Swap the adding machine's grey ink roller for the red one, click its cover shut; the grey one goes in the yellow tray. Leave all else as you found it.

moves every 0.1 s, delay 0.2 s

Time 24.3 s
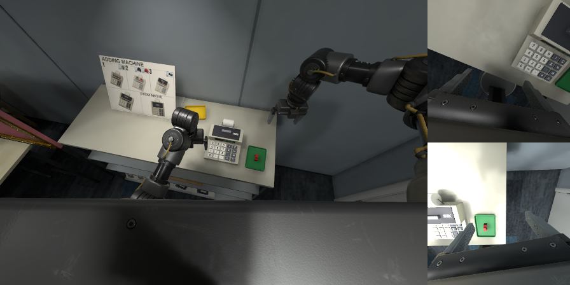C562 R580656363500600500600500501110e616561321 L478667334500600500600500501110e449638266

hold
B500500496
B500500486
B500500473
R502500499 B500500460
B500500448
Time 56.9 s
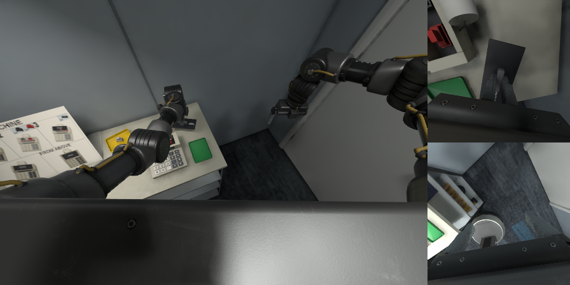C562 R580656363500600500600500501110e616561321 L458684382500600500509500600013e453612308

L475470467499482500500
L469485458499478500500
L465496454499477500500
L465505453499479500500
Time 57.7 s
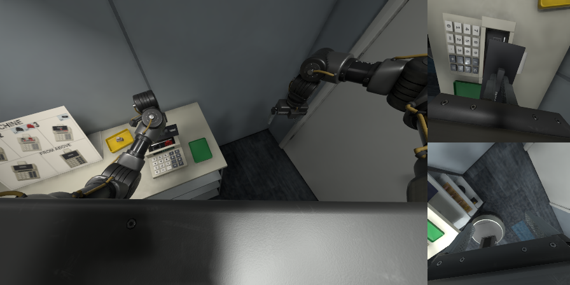C562 R580656363500600500600500501110e616561321 L438670354500600501466499594013e428630285

L495503495
hold
hold
hold
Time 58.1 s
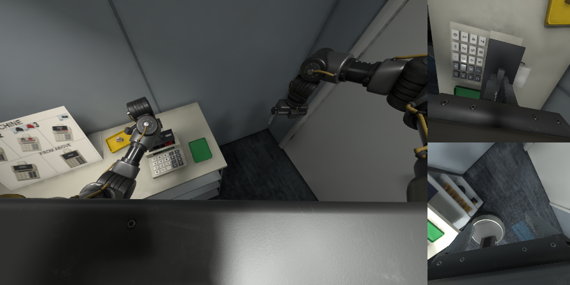C562 R580656363500600500600500501110e616561321 L434673349500600500461500592013e424633279

L501507499503500501500
L501514500506499501500
L502518500508499501500
L501516500507500501500
L501512499505500501500
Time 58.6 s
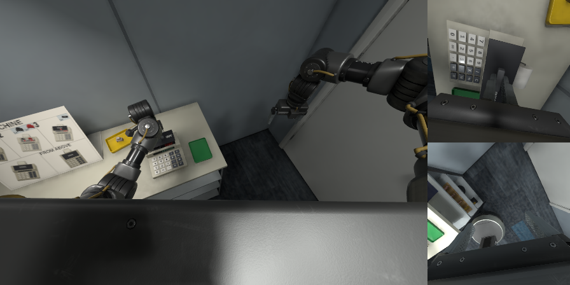C562 R580656363500600500600500501110e616561321 L434676349500600504461496592013e425634276

L500508500502500501500
L499504500
L497503500500500501500
L497502499499500502500
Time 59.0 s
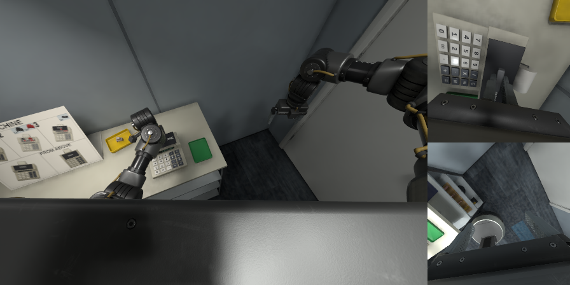C562 R580656363500600500600500501110e616561321 L434681349498599511460489591013e430636272

L499503499499500503500
L500502499498500502500
L501502498498500500500
L501503498496500498500
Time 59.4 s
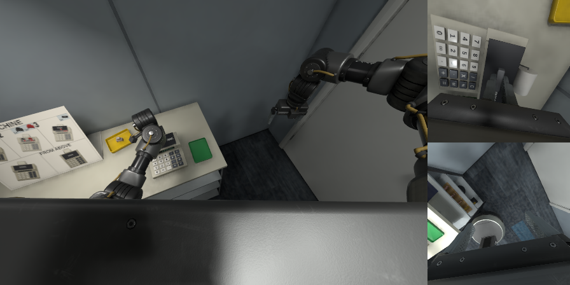C562 R580656363500600500600500501110e616561321 L434682349496599510461489591013e429636272

L501504498494500497500
L502505499494500497500
L502505499496500498500
L501507499
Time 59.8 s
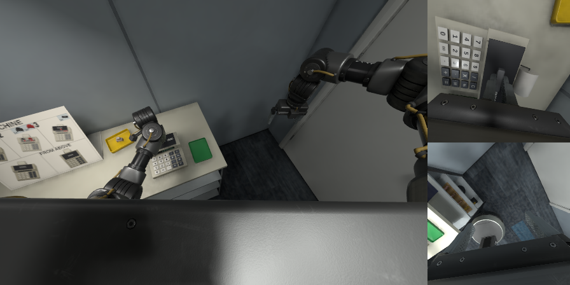C562 R580656363500600500600500501110e616561321 L434682349498600504461496592013e429635275

L501509499
L500512499
L500515499499500500500
L501515499
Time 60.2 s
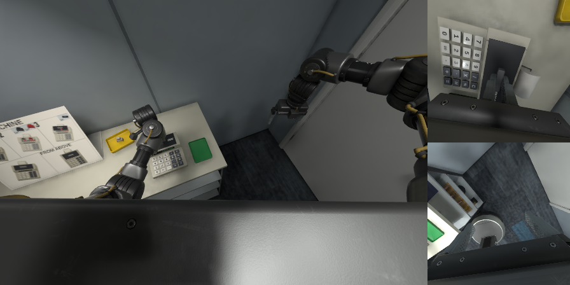C561 R580656363500600500600500501110e616561322 L434683350499600501461499592013e431635278

hold
L501510499
L501505499
L501502499
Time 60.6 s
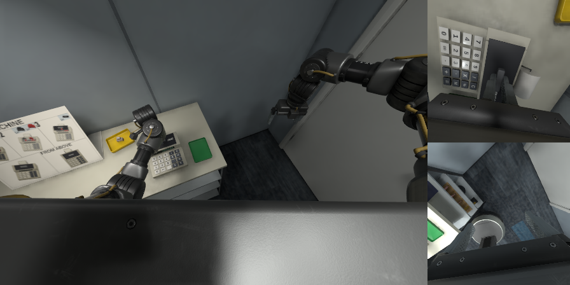C561 R580656364500600500600500501110e616562323 L433683351499600501460499592013e431634279

L501499499
hold
hold
L501499499499500500521
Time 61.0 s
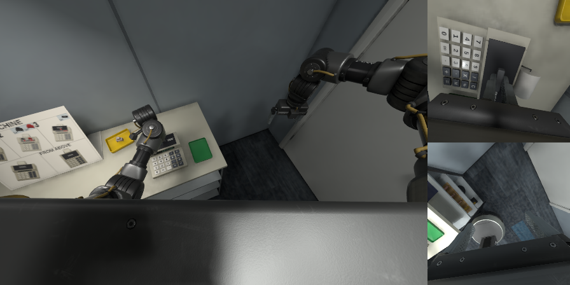C562 R580656363500600500600500501110e616561321 L434683349499600500460499592013e430635277

hold
hold
L500499499500500500500
L500498500500500500521
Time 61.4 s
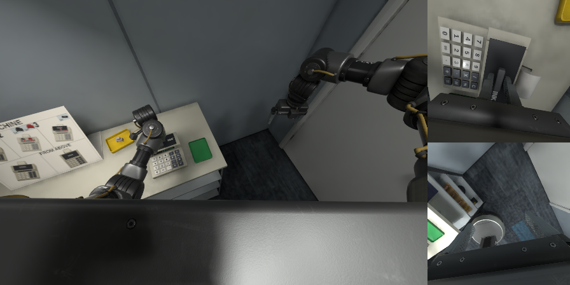C562 R580655363500600500600500501110e616561321 L434683349500600500460500592030e430634277

L500492500
L499482500500500500540
L499472500500500500539
L500466500500500500540
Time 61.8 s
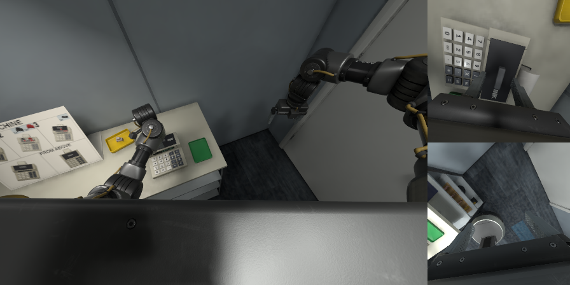C562 R580656363500600500600500501110e616561321 L434681349499600500460500592062e429634277

L501470500500500500527e491497503
L500479500e508503495
L500489499e512505494
hold
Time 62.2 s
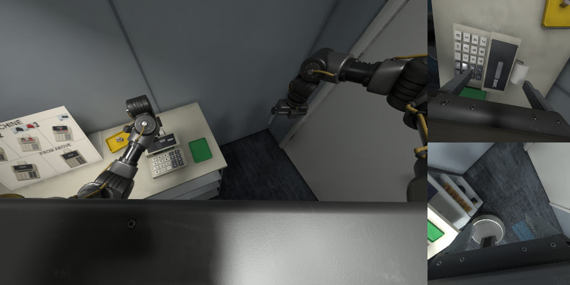C562 R580656363500600500600500501110e616561321 L434668349499600500460499592110e422632279

L500500500
hold
hold
hold
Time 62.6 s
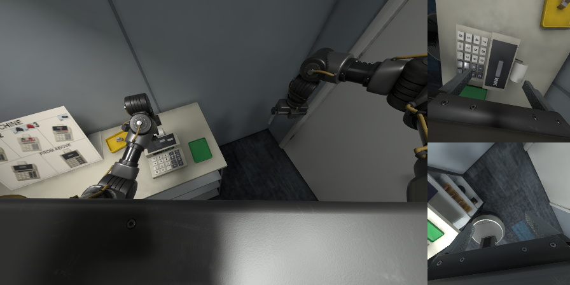C562 R580656363500600500600500501110e616561321 L434667349499600500460500592110e425634277

hold
hold
hold
hold
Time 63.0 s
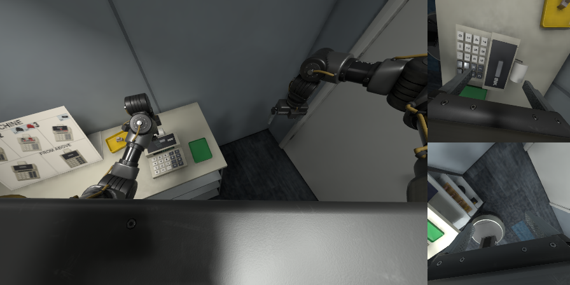C562 R580656363500600500600500501110e616561321 L434667349499600500460500592110e425634277

hold
hold
hold
hold
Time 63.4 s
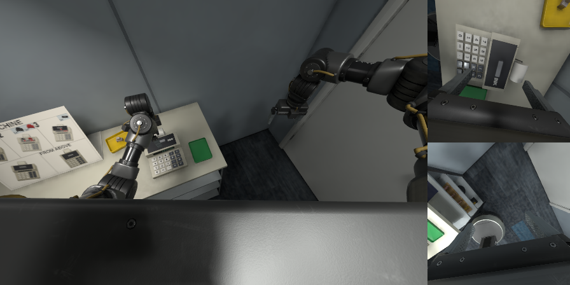C562 R580656363500600500600500501110e616561321 L434667349499600500460500592110e425634277

done
